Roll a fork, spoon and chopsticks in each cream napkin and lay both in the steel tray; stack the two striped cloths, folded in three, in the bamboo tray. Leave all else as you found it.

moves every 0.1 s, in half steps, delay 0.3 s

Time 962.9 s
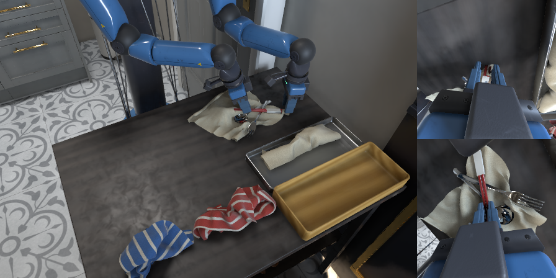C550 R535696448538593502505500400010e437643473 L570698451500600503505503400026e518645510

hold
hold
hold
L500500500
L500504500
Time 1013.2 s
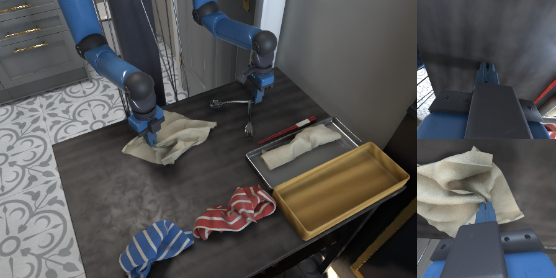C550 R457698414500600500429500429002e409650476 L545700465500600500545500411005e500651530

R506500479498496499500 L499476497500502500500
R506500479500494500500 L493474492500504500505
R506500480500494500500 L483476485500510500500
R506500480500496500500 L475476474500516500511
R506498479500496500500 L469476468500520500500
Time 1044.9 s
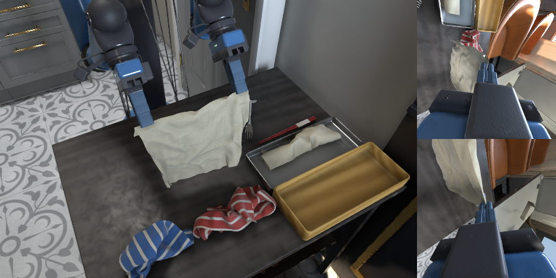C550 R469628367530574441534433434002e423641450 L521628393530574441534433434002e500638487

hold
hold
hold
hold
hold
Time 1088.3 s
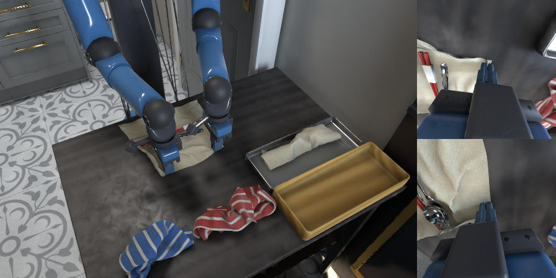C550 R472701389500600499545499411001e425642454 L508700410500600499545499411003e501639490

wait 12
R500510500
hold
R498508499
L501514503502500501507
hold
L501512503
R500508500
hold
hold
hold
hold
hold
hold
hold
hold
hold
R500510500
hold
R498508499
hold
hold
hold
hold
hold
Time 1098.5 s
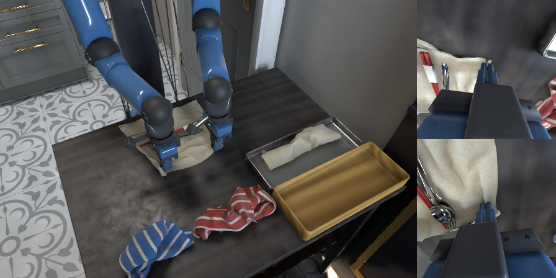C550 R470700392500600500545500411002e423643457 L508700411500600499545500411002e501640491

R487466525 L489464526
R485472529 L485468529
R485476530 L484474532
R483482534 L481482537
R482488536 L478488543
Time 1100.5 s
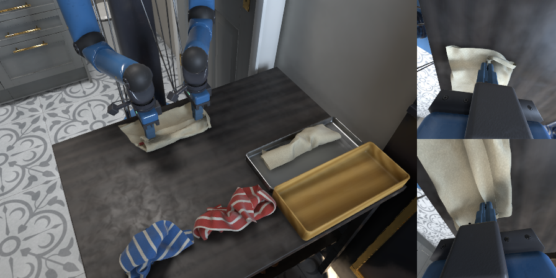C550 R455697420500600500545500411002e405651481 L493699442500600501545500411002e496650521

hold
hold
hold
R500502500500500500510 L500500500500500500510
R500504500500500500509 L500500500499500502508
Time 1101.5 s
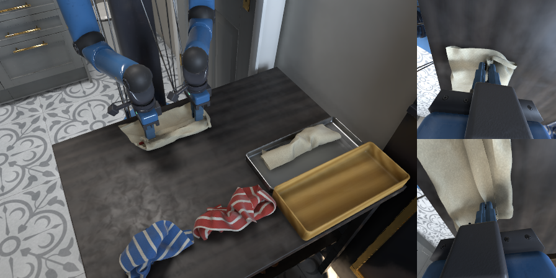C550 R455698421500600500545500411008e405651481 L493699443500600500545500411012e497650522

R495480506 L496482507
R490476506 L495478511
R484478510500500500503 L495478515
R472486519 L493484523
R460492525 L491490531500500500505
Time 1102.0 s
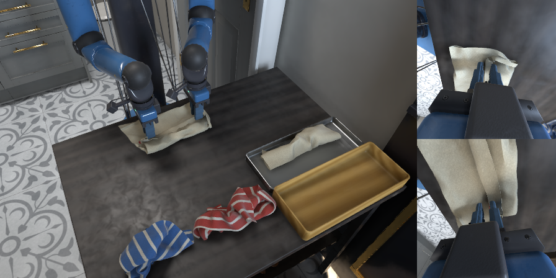C550 R454695422500600500545500411016e404651482 L492697443500600500545500411016e496650522

R453498530 L490494537
R450500533500500500505 L490496542500500500508
R451502529 L489500539
R458506526 L490504533
R470512519 L494510524
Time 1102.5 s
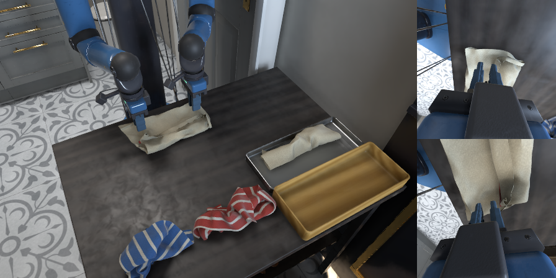C550 R446692427500600500545500411019e399651489 L490693450500600500545500411016e497651528

R481514511 L497512514
R491512504 L498510504
R497508501 L500508500
L500504500
hold
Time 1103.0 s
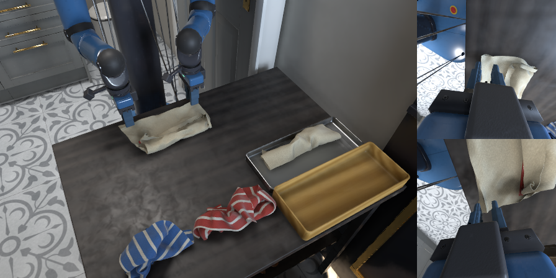C550 R436694433500600500545500411024e393650499 L488694458500600500545500411024e497651536

hold
hold
hold
R500498500
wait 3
R498506499 L498504504
R497512501 L497510505
R497514501 L499514506
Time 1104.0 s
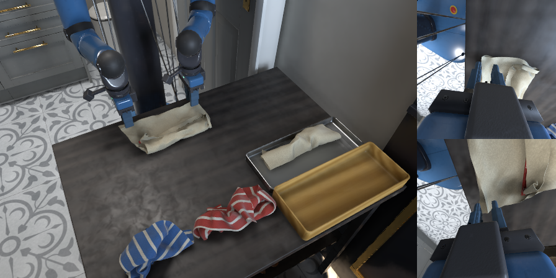C550 R435695433500600500545500411024e392650499 L488695458500600500545500411024e497651536

R498512499 L499514506
R496512498 L497512505
R496512498 L497512505
R497508501
hold
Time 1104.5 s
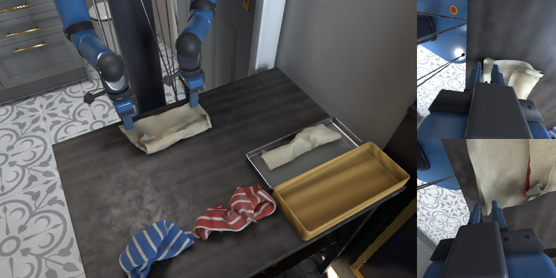C550 R435698433500600500545500411024e392650500 L487698460500600500545500411024e498651538

hold
hold
R503502499 L500502500
R500504500 L500506500
R500504500 L500508500
L500508500
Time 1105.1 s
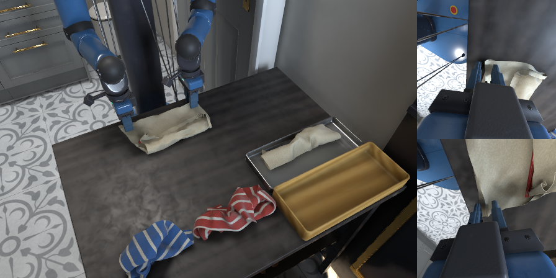C550 R434700433500600500545500411024e392649500 L487700460500600500545500411024e498651539

R500502500 L500510500
R500504500
R500506500500500500497 L499510502502500501497
hold
R501506498
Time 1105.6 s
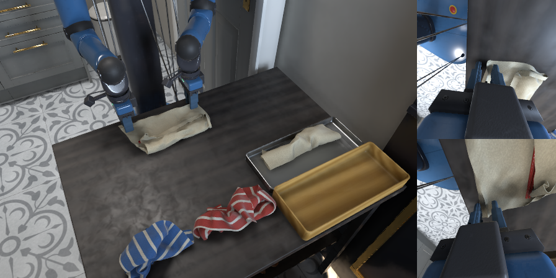C550 R434701433500600500545500411024e392649500 L487701460500600500545500411024e498651539

R501506498502500501497 L500508500
L501508503502500501497
R500506500500500500497
L499510502
hold
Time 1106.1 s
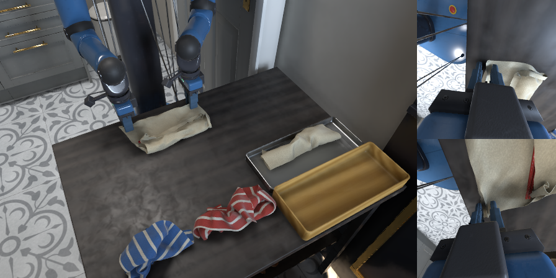C550 R435701433500600501545501411019e392649500 L487701460500600499545499411019e498651539

R500508500500500500497 L501510503502500501497
hold
R500506500502500501497 L500508504502500501497
hold
R500506500500500500497 L501510503504500502497
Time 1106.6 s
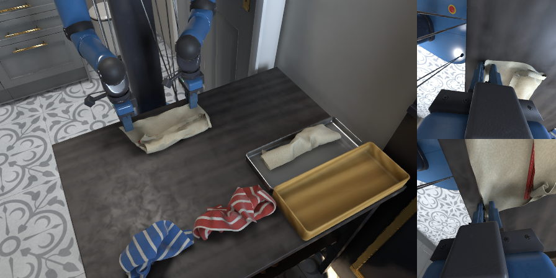C550 R435701433500600500545500411013e392649500 L487701460500600499546499411016e498651539

hold
L498510504502500501497
hold
L501510503502500501503
hold
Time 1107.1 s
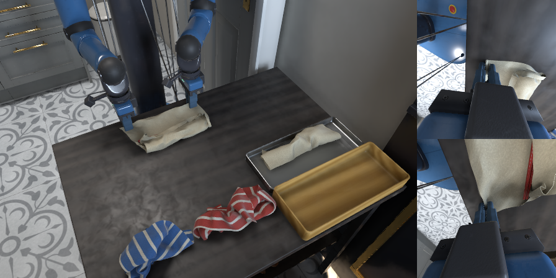C550 R435701433500600500545500411007e392649500 L487701460500600499546499411010e498651539

L501508503502500501497
L501510503502500501497
hold
hold
hold
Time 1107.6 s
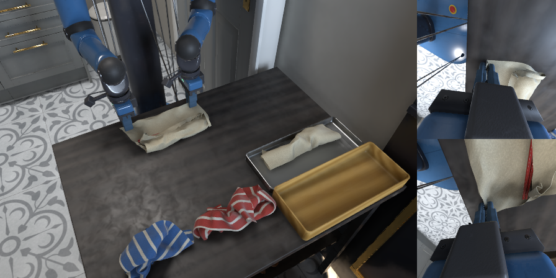C550 R435701433500600500545500411007e392650500 L487701460500600499545499411007e498651539

R500508500
hold
hold
hold
hold
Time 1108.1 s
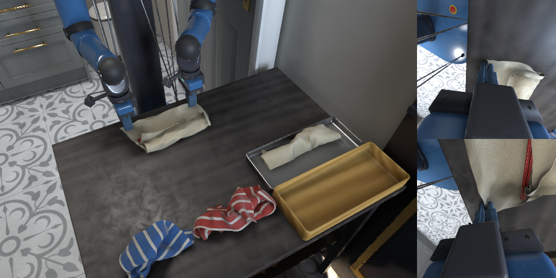C550 R435701433500600500545500411007e392649500 L487701460500600499545499411002e498651539

hold
hold
hold
hold
hold
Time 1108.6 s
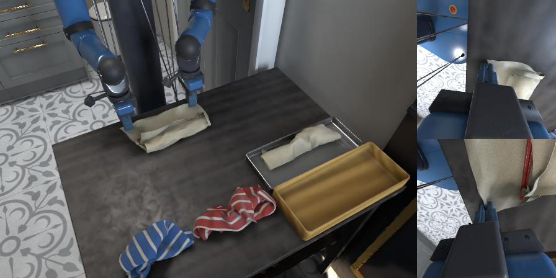C550 R435701433500600500545500411007e392650500 L487701460500600499545499411002e498651539

hold
hold
hold
hold
R500488496498500499500 L505490496500500500500
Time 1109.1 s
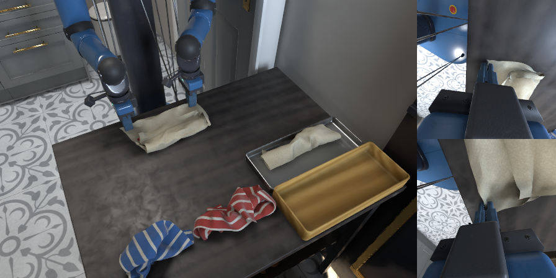C550 R435701433500600500545500411007e392650500 L487701460500600499545499411002e498651539

R503472490 L507472490498500499500
R507460486496500498497 L508460484496500498500
R508458484495498497500 L509456482495500497500
R512458477491498495500 L512456477493500496500
R515458471489500495507 L515458471491500495500
R517460466489500495497 L518462464489500495500
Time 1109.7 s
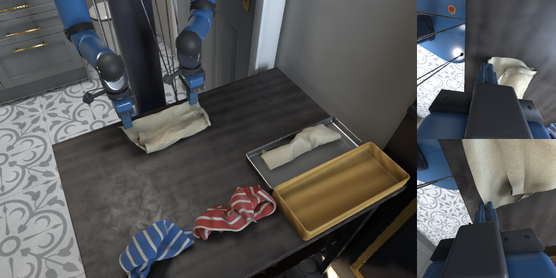C550 R435695431501600498545498411006e393650499 L488695458501600498545498411002e498651538

R520466461491500495500 L520466461491500495500
R523474455495500497500 L522474457495500497500
R524482454496500498507 L524482454496500498500
R524490452 L525490450
R525498450500500500500 L525498450
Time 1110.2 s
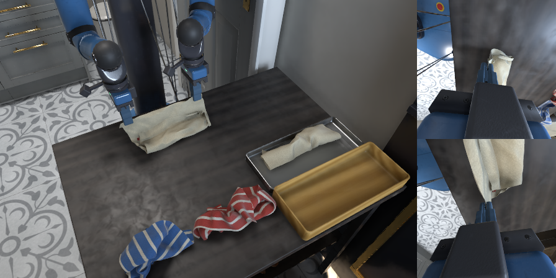C550 R440684423505599490546488412002e396651494 L493684450505599490545489412002e497651532

R524508452504500502500 L524508452504500502500
R524516454505500503500 L524516454505500503500
R523522455507500504500 L523522455505500503500
R521526459507500504500 L521526459507500504500
R518526464505500503500 L517528466507500504500
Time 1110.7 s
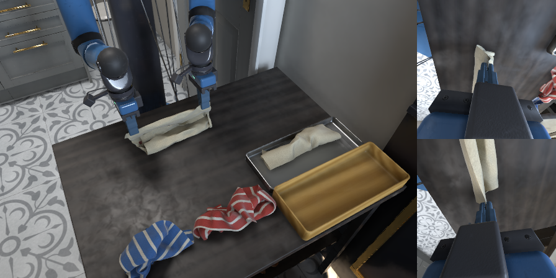C550 R446683410506599490546488412002e404651480 L499683437505599490545489411002e497650519

R515528471505500503500 L515528471505500503500
R513528475505500503500 L513528475504500502500
R514528478504500502500 L512528477504500502500
R512526481504500502500 L510526480505500503500
R508524484504500502500 L509522482
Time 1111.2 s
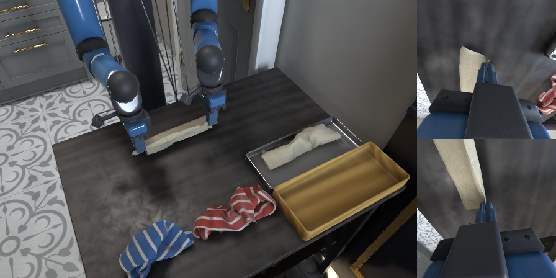C550 R452690399502600496546496411002e411649469 L505690426502600496545496411002e499647507

R506516488502500501500 L506516488502500501500
R504508493502500501500 L503508495
L501502498
hold
hold
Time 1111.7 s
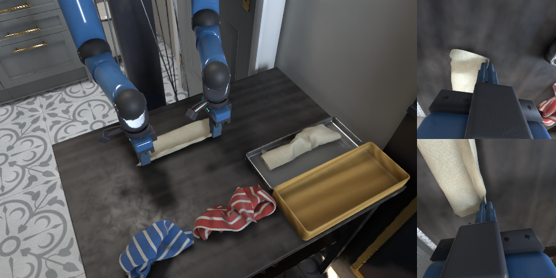C550 R455697394500600500546500411002e415647463 L508696421500600500546500411002e500644500

hold
R502504496 L501504498
R503508495500502500500 L503508495
R504508493 L504510493
R503508495500500500510 L504508493500500500505
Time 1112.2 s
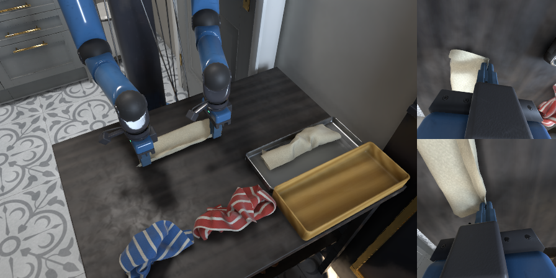C550 R455697394500600500546500411002e415647462 L508697421500600500545500411002e500644500

R500506496500500500505 L502504496
R499502497498500499508 L501502498500500500508
R500500500
hold
hold
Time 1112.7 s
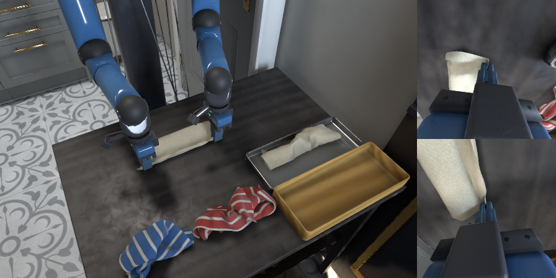C550 R455699392500600500545500411003e416646461 L508699419500600500545500411002e501643498

R500500500
hold
R500500500500500500505 L498500499500500500505
R501500498
R502500496 L501500498
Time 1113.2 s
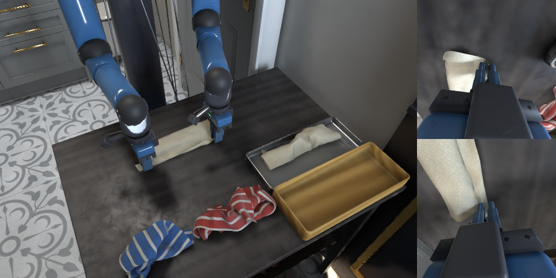C550 R455699392500600500545500411010e415646461 L509699419500600500545500411010e501643498

R504500493 L505500494
R505500489 L506500488
R506496488 L506496488
R505492489500500500507 L507492490500500500507
R504484497 L505484498
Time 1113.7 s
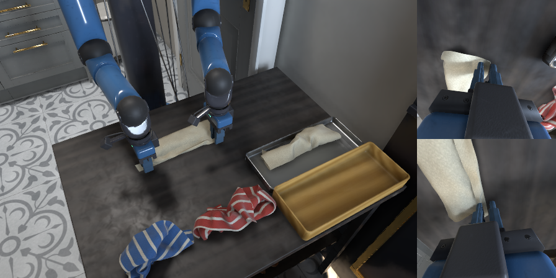C550 R456699391500600500545500411015e416646460 L509699418500600500545500411015e501643498

R503476504500500500515 L503476504500500500508
R500470509 L502472510
R497472514500500500528 L501472516500500500513
R494480521 L497478523
R492488525502500501515 L495486527500500500513
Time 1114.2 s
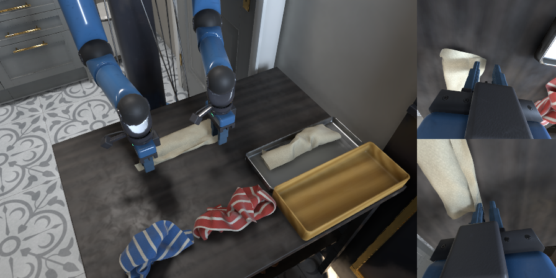C550 R457695390500600500545500411019e417645458 L510695417500600500545500411030e502642496

R490492529 L491494531
R489496530500500500513 L490496533500500500513
R486498531 L492498534
R486498531500500500513 L493498532500500500513
R490498529 L491498531
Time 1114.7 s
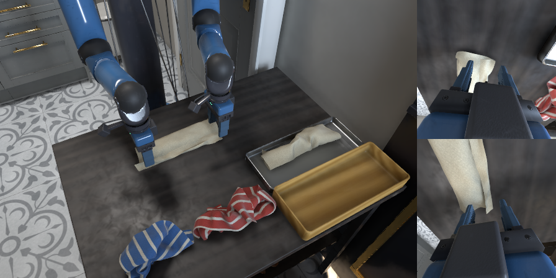C550 R455691396500600500545500411063e415647462 L509691424500600500545500411063e501645501

R492498525 L493498528
R494498517 L495498518
R495500509 L497500510
hold
hold
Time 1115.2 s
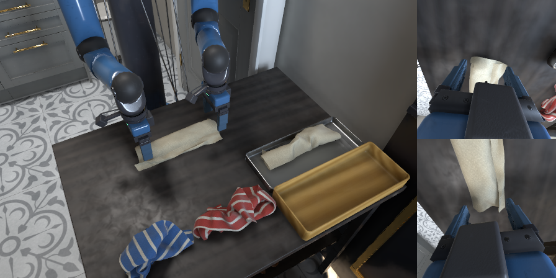C550 R452691404500600500545500411082e411649470 L507691432500600500545500411082e500647510

hold
R497508501 L494508499500500500497
R497516501500500500497 L487516498
R496520500 L486520497
R496520500 L486520497
R497520501 L492520498
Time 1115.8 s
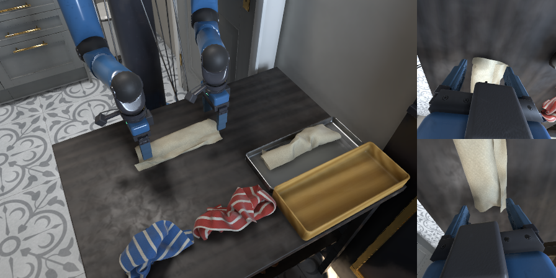C550 R452691404500600500545500411082e411649471 L506691433500600500546500411082e499648511

R500518500 L498520499
R500518500 L500520500
R500518500 L499516502
R500510500 L499510502
hold
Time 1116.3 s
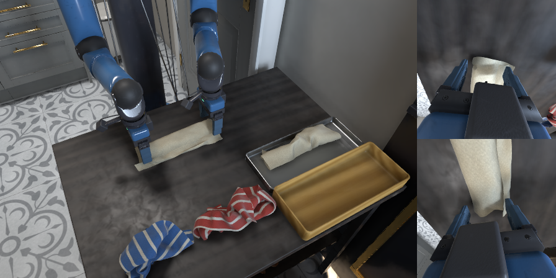C550 R451697404500600500545500411079e410650472 L504697432500600500545500411079e499648511

L500500500
hold
hold
R502502501501500503500 L496500498502502501500
R501504503503500504500 L495502497
L496502498502500501500
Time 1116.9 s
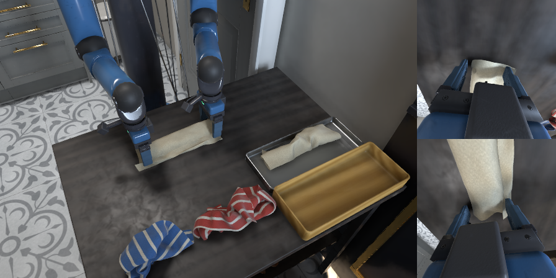C550 R451699404500600500545500411079e410650472 L504699432500600500545500411079e499648511

hold
hold
hold
R500502500 L500502500
R500504500 L500506500
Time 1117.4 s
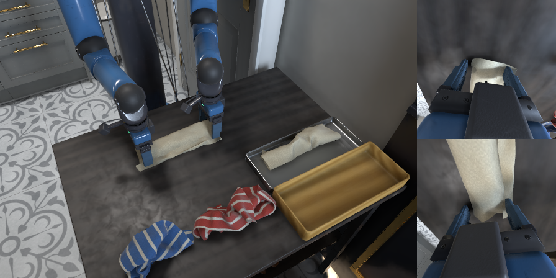C550 R451700404499600501545502411079e410649471 L503700432499600502545502411079e499648510

L500508500
R500502500 L500508500
R500504500 L499508502
R500504500500500500497 L499508502502500501497
hold
hold
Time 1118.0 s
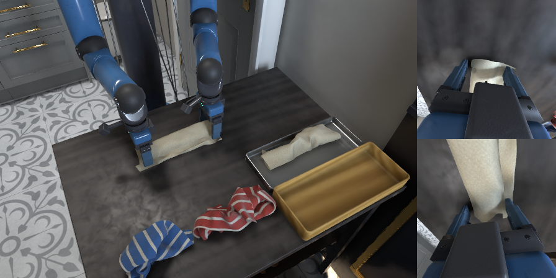C550 R451700405499600501545502411079e410649471 L503700431499600501545501411079e499648510

hold
L499508502504500502497
R500504500502500501497
L498508504504500502497
R500504500502500501497
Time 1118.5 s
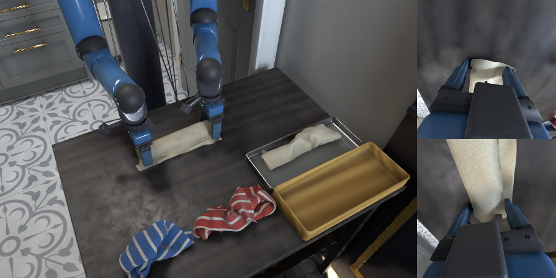C550 R451701405499600500545501411076e410649472 L503700431500600500545500411076e499648511

L500508504504502502497
R499504502502500501497
hold
L498508504
hold
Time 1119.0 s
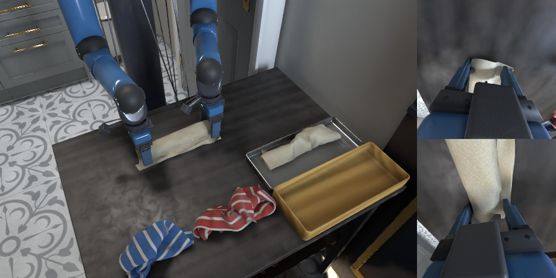C550 R451701404499600500545501411070e410649472 L503700431500600500545500411067e499648510

R500506500
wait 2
R499504502
hold
L498510504
R500506500
L500508504
L500508504504500502500
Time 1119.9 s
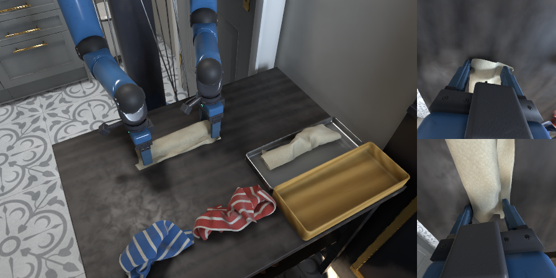C550 R451701404499600500545501411067e410650472 L503700431500600500545500411067e499648510

R499504502
hold
L498510504
hold
R500506500
L501508503
R500504500
hold
